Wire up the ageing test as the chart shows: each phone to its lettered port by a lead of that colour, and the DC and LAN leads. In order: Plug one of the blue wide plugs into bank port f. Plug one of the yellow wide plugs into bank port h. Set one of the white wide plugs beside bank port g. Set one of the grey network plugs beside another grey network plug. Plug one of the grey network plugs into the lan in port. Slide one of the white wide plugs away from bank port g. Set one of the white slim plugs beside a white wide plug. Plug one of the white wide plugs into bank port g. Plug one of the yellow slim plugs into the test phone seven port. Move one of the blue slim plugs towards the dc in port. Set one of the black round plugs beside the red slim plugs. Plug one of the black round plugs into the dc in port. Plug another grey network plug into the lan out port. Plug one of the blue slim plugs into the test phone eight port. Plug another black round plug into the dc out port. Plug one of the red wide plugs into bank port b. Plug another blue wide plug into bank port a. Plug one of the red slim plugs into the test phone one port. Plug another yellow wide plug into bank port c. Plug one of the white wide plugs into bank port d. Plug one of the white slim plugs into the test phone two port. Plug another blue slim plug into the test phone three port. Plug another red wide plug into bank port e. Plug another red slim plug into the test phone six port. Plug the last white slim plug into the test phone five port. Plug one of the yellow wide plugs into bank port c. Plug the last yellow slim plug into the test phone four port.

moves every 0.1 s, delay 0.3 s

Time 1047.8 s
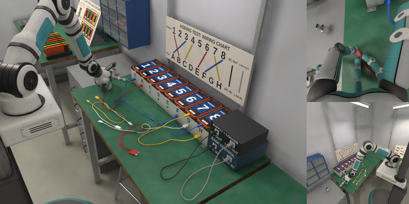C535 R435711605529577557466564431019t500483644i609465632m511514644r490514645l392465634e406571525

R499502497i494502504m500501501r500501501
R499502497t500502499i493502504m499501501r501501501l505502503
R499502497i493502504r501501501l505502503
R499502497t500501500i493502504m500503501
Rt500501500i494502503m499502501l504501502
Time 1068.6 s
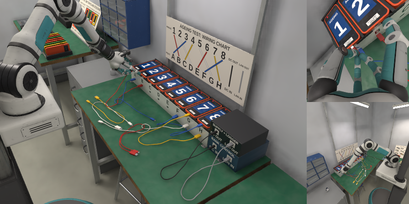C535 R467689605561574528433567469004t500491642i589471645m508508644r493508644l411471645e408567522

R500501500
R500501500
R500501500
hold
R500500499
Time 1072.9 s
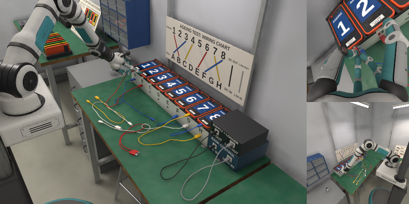C535 R467689606563569534439572467006t500491642i589471645m508509644r493510644l411471645e408568522

hold
hold
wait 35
R502499499503499495500
R503499499505497490500
R504499500507497488500t500498502i502499500m499500500r501499500l498499499
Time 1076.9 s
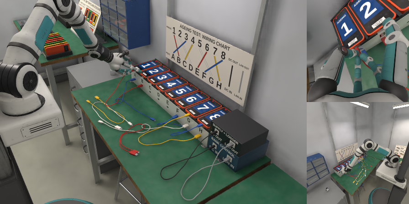C535 R467688606565566538443575468006t500491642i589471645m508510645r493510645l411471645e408567522

R505498501508499488500i505498498l495498498
R505497502508500489500t500499501i506498497m498498499l493498497
R505497503507500490500i505498497l494498497
R506497503504500493500l496499498
Rt500501499i501500499m497496498r501496498l499500499
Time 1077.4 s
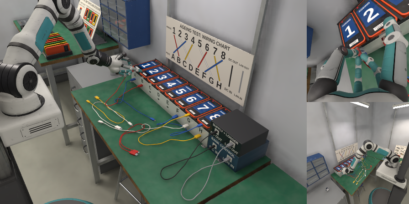C535 R467688606573552545456585472011t500490644i592470644m509513646r493513646l410470644e407570524

R500498499t500502499i498501501m497496498r502496498l502501501
Ri496501502l504501502
Ri495501503r503497498l505502503
Ri496501502m498498498
Ri497501502l503501502
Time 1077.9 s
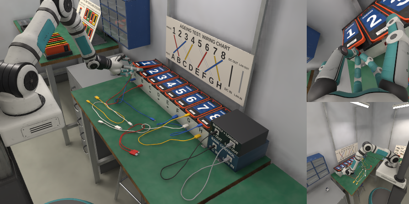C535 R469688608577542547464591478008t500490643i595469642m508510645r492510645l405469642e407574526

Ri498501501
hold
Rl501500500
hold
hold
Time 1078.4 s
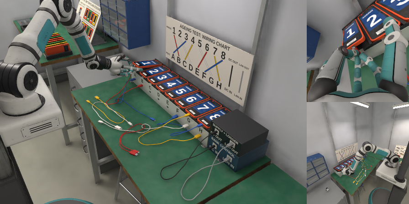C535 R469688608577542547464591478005t500491643i590470645m508509644r493509645l410471645e407574526

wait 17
R499499498
R499500498
R499501498
R498501498
R498500498
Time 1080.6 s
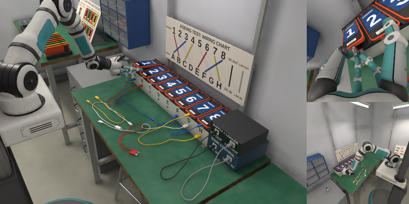C535 R469688607577542547464591478005t500491643i589471645m508509644r493509645l411471645e407574526

R498500498
R498501497
R498501497
R498500498
R499500498
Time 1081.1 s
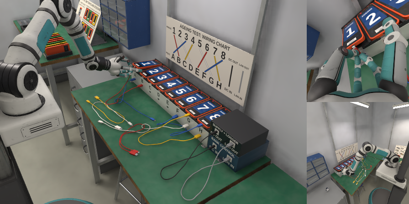C535 R468689607577542547464591478005t500491643i589471645m507509644r493509645l411471645e406574527

R499500498
hold
R499499498
R499500498
R499499499
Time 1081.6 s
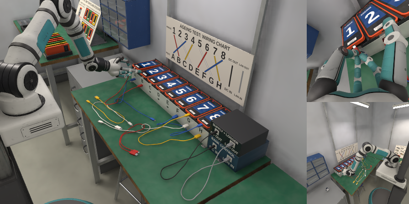C535 R467690606577542547464591477005t500491643i589471645m507509644r493509645l411471645e406575527

R499499499m499499500
R499497498t500501500i501500500m498499500l499500500
R499496498t500497504i523492484m500502503r500502503l476492484
R499496498t500499503m499500502r501500502
R499496498t500501503i518494487m498499502
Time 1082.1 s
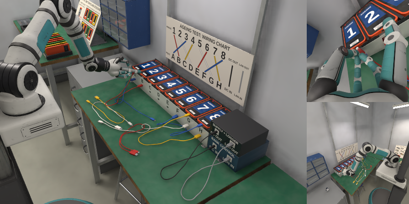C535 R467690606577542547464591478004t500491643i589471645m507508644r494508644l411471645e406575527

Rt500504500m497497500r503496500
R500497499t500505500m496496500r503496500
Rt500504500m495494502r505495502
Rt500502499m496496500r504496500
Rt500507497i498501502m494494494r506494495l502501502
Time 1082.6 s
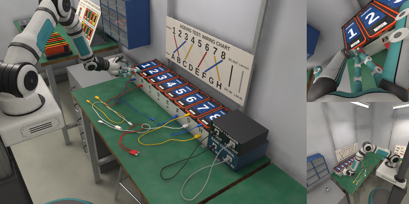C535 R467689606577542548464591478003t500493647i613463629m507508647r493507647l387463629e405574526

Rt500510494i494502505m492491492r508491493l506502505
Rt500505498i493502506m495496496r506496497l507502506
Ri494502505l506502505
Ri494502504l505502504
R499498498i496501503
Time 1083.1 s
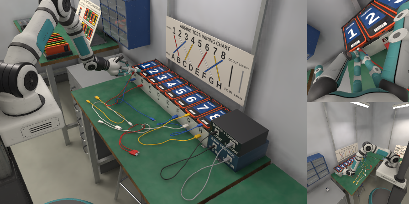C535 R467688606577542547464591478000t500496646i609464633m506506649r494506649l391464633e405574526

Rr505496497
R499497498501500499500t500501498i502499498m496498497r504498497l498499499
R499497498t500500499i507498495r503499497l494498495
R498498498501499499500t500495500i510497492m499502498r498505500l491497493
R499498497501499499500t500498500m498500498r502501498
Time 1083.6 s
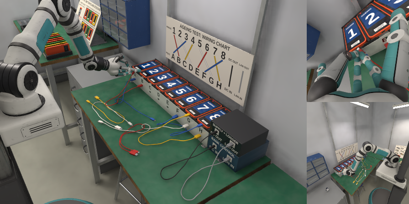C535 R466688606577542548464591478000t500495647i603466637m507506649r494506650l397466637e405573526

R501499496501497498500t500495500m500502498r500503498
R502500495502496497500t500499500m499501499r502500498
R502501494502496498500t500496500m501503500r500503499
R502501494502495498500t500498500m500502500r500501499l498499498
R502501495502495497500t500495500m502504500r498504499
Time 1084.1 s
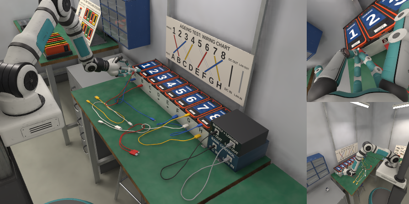C535 R466688605577539551468592478004t500491646i612463630m507507647r493508647l389464631e406573526

R502502494502495497500t500498500m500502500r500501500
R502501495502496498500t500496500m502504500r498503500
R501500496502497499500t500494500m504505500r496505500
R500499497501498499500t500491500m506508500r494508500
Rt500492500
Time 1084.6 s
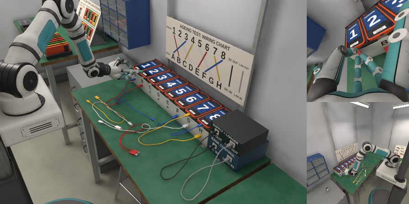C535 R468689603574534558474594479012t500486646i613463629m508511647r492511647l387463629e409575526

hold
hold
hold
hold
R501501500501499498500
R502503501503498497500
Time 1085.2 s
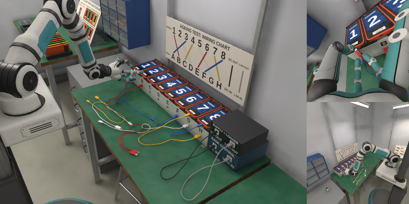C535 R468689602573532561475595479032t500476646i613463629m514519647r486519647l387463629e410575526

R502505501503498497500
R501505500503498497500t500501500r501499500
R502503501t500502499m498498499r502498499l501501501
R502503501t500501500m499499500r501499500
R501502501
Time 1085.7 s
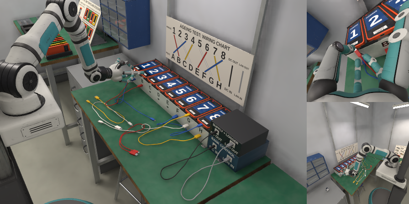C535 R468691603572528563479596482032t500476646i613463629m514519647r486519647l387463629e411578527

R500501499t500503499i499501501m498497499r502497499l502501502
R500500499t500502500i500500499m499498500r502498500l499499499
R500501499t500504500i501500499m498497500r502497500
R500501499t500503501
R500501499t500504500m497496500r502497500
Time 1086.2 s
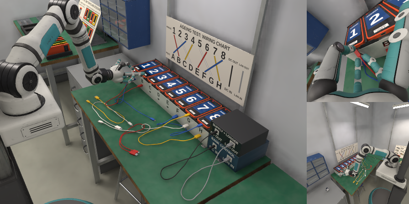C535 R469693604572526564480597483026t500478646i612464630m512517646r488517646l389464630e412581528

R499501498t500501500m500499500r500499500
R499501498t500503498i497501502m498497498r502497498l501501501
R499501499t500506497i494502505m496495497r504495497l505502504
R500501499t500504498i494502505m497497498r503496498l506502506
R500501499t500504498i494502505m497497498r503496498l506502505
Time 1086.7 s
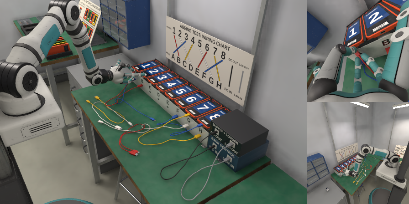C535 R469694604572526564480597483019t500482646i613463629m510514646r489514646l387463629e412582528

R500501499t500500501i494502505m498499499r502499499l506502505
Rt500501500i494502505m497498499r503498499l506502505
R499500498t500501500i494502504l506502504
Rt500501500i494502504m498500500r502499500l506502504
R500500499t500502499i493502504m497498499r503498499l505502503
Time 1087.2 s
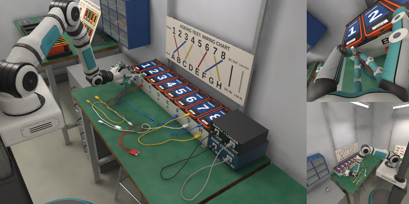C535 R469695604572526564480597483011t500487644i604466636m509510644r491510645l395466636e412584529

Rt500502499i493502504r504498498l506502504
Ri493502504m496498498l506502503
Rt500501500i496501502m497499499r503499499l503501502
Ri498501501r503498499
Rt500502499i498501501m496498498r504498498l502500501
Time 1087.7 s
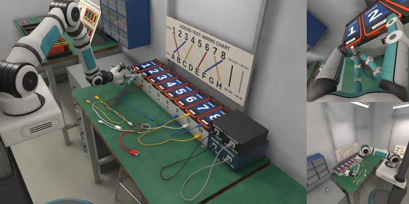C535 R469696604572526564480597483009t500489644i595469642m509509645r491509645l404469642e412584529

Ri498501501r504497498l501500500
Rt500500501i500501500m497499499r503499499l500500499
Rt500501500i501500500m497498499r503498499l499500499
R499498498499501501500t500500501i503499499m497499499r503499499l497499498
R498497498498502503500t500501500i503499498l497499498
R497495498497503505500
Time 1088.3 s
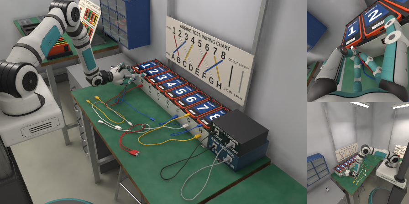C535 R469696604572526564481597483008t500489644i593470643m509509645r491509645l407470643e412584529

R496493498495505506500i502500498m496498498r504498498l497499499
R497492499494506508500t500502499i501500500l499500500
R497492500494506509500i499501501m495497498r504497498l502501501
R498493500494507510500t500502499i496501503r505497498l504501502
R498493500494507510500t500502499i495502503l505502503
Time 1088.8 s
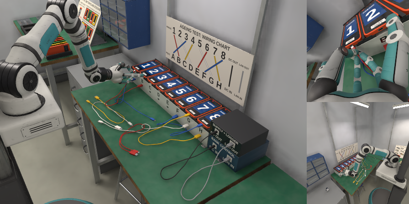C535 R468695604573534559474594479007t500490644i596469641m509509645r491509645l404469641e410580528

R498492500494507510500i495501502l505501502
R498493500494507510500t500502499i497501501r505497497l504501502
R498493500494506510500i498501501m495497497
R498493500494506510500
R499492501494507510500i499500501m495498498
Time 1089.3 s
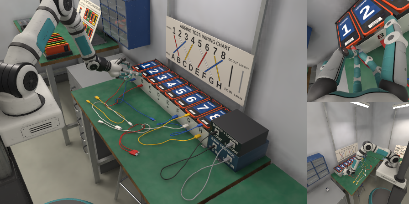C535 R467692604572552545455585474005t500492643i592470644m509508645r491508645l408470644e407571525

R499493501495507509500r505498498
R499494500496505507500l501500500
R499496499497503505500
R500498499498502503500
hold
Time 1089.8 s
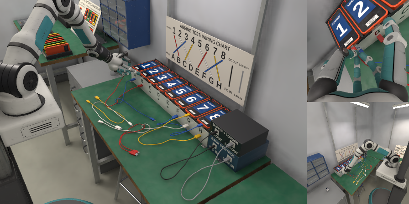C535 R466689604566569530437572472004t500492643i590471645m509507645r491507645l410471645e407567522

R500499498
hold
hold
hold
R499498499
R499497499
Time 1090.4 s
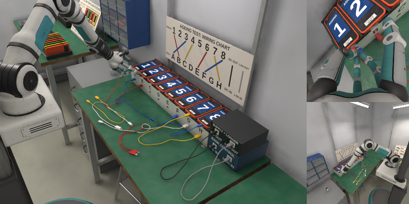C535 R466689605563573526433568472004t500492643i590471645m509507645r491507645l411471645e407567522

hold
R500498499
R500500500
R500501500
R500501500
R500501500
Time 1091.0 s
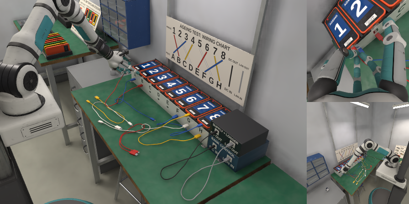C535 R466688605563573526433568472004t500492643i590471645m509507645r491507645l411471645e407567522

R500501500
R501500500
R501499500
hold
hold
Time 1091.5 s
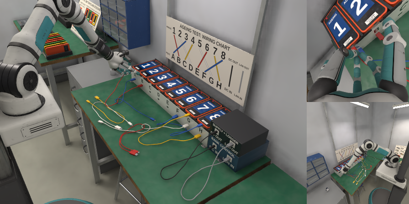C535 R466690605563573526433568472004t500493643i590471645m509507645r491507645l411471645e407568523

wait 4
R499498498
R498497498
R498497498
R499496498
hold
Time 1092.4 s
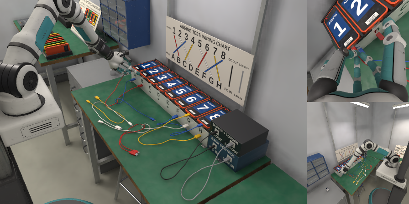C535 R466690606563573526433568472004t500493643i590471645m509507645r491507645l411471645e407568523

R500498499
R500500500
R500501500
hold
R500500499
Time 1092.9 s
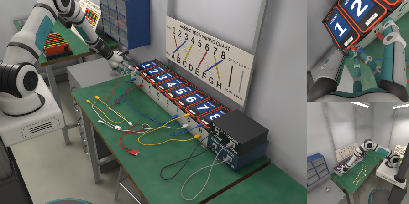C535 R466689605563573526433568472003t500493643i590471645m509507645r491507645l411471645e407568522

R501500499
hold
R501499499
hold
hold
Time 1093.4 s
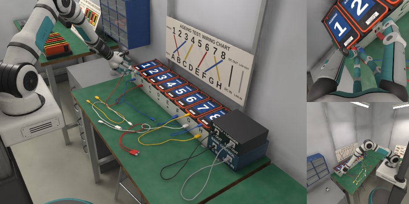C535 R466690606563573526433568472003t500493643i590471645m509507645r491507645l411471645e407568523

hold
R499498499
R498498498
R498497497
R499497497
R500496498
R500496498
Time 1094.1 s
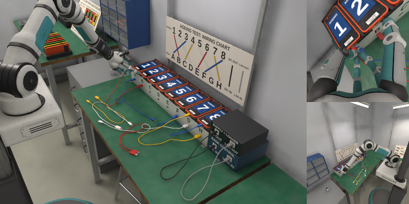C535 R466689606563573526433568472003t500493643i590471645m509507645r491507645l411471645e407568523

R500498499
R500500499
R500501499
R500500499
R500500500
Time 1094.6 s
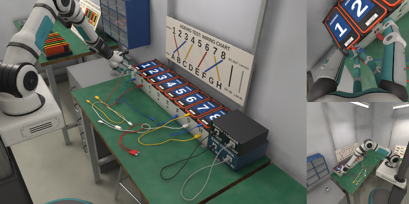C535 R466688605563573526433568472003t500493643i590471645m509507645r491507645l411471645e407567522

R501500500
R501500499
R501499499
hold
hold
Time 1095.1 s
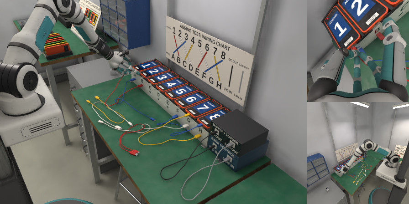C535 R466689606563573526433568472003t500493643i590471645m509507645r491507645l411471645e407568523

hold
R500499499501499499500
R500498499502499497500
R500497499503499495500
R500497499503499494500
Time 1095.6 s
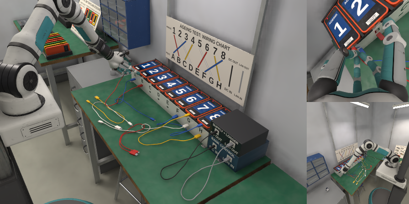C535 R466689606563573526433568472003t500493643i590471645m509507645r491507645l411471645e407568523

R501498498503499493500
R500498498503498492500
R499498499504498491500m495498498
R499499498505498491500
R500499498505498491500
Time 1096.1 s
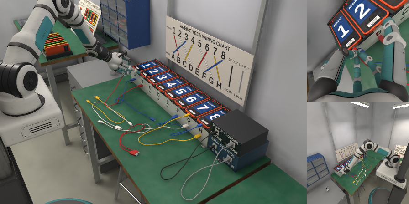C535 R466689606569565531441576474003t500493643i590471645m509507645r492507645l411471645e406569523

R500499498504498491500
R500499499503498493500
R500499499503499494500
hold
R500499499
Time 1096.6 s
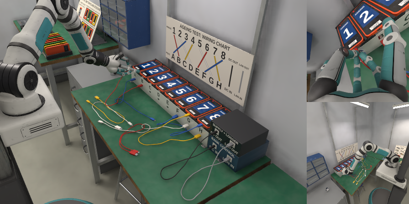C535 R466688605577551538454586477003t500493643i590471645m509506645r492507645l411471645e404571525

hold
hold
hold
hold
hold
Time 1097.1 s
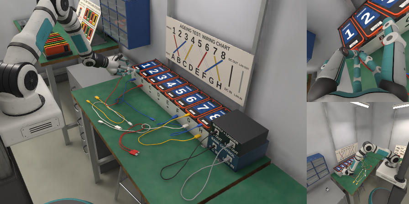C535 R466688606579547539458588479003t500493643i590471645m509506645r492507645l411471645e404573526

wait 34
R499499499500501501500
R499499498
R500499498500501501500
hold
R500499499
R501499499
hold
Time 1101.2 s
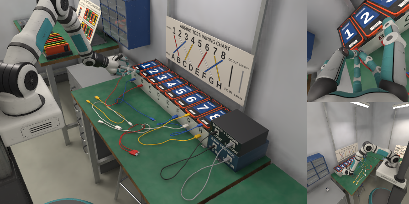C535 R466688605579548539457588479003t500493643i590471645m509506645r492507645l411471645e404573526

R502499499500499499500
R502499500500498499500
R503498500501498499500
R503498500501498499500r505498498
hold
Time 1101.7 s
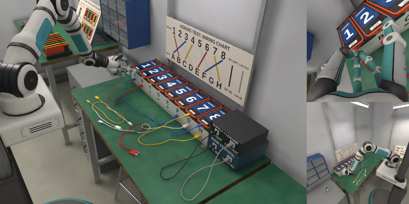C535 R466688605579548539457588479003t500493643i590471645m509506645r492507645l411471645e404573526

R502499500
hold
hold
hold
hold
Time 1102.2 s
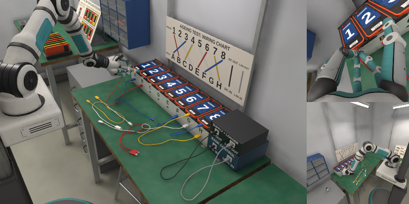C535 R466688606578547541458588478003t500493643i590471645m509506645r492507645l411471645e404573526

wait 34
R503499500501499499500
hold
R504500500501499499500
R504500501500498499500
R505500501500498499500
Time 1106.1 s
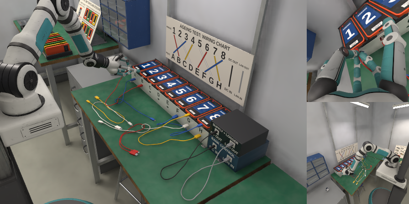C535 R466688606578547542458588478002t500493643i590471645m509506645r492507645l411471645e405573526

R505499501501499499500
hold
hold
hold
hold
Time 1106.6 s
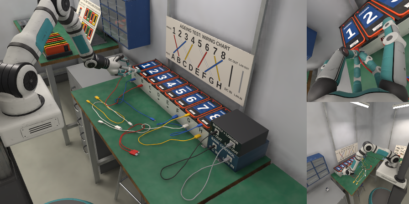C535 R467688606577546544460589477002t500493643i590471645m509506645r492507645l411471645e405573526

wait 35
R505499501
R505500501501500499500
R505500501501499499500
hold
R505500501
hold
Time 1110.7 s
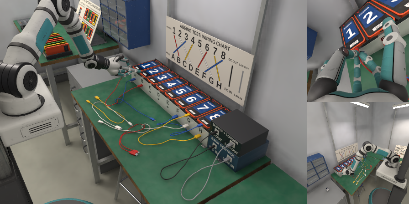C535 R467689606577546545460589477002t500493643i590471645m509506645r492507645l411471645e405573526

hold
R503498501500499500500
hold
hold
hold
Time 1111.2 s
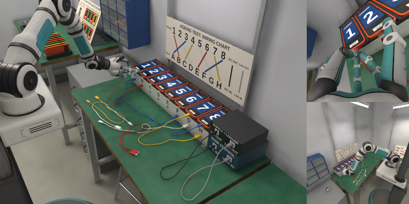C535 R467689606577546545461589477002t500493643i590471645m509506645r492507645l411471645e406574526

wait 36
R503499501501500499500
R504499501
R505499502501499498500
R506498502
hold
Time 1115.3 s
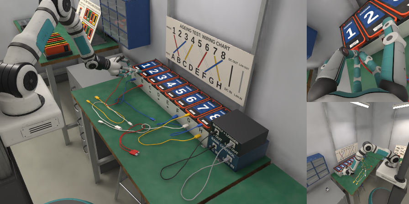C535 R467689606576545546461589477002t500493643i590471645m509506645r492507645l411471645e406574526

hold
hold
hold
hold
hold
